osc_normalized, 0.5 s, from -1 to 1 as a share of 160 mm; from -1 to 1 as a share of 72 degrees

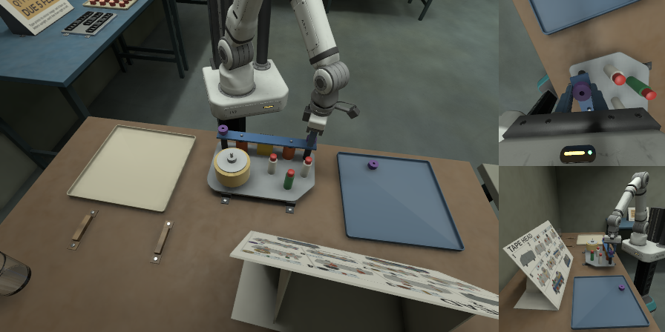R 484 159 133, 0 0 -100, 83 -55 0, 31. Base. Camera 980 -186 721, -59 16 -79, 24 97 2

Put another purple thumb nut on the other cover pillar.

[0.002, -0.001, 0.004, 0.001, 0.000, -0.830, 1.00, 0.000, 0.000, 0.000]
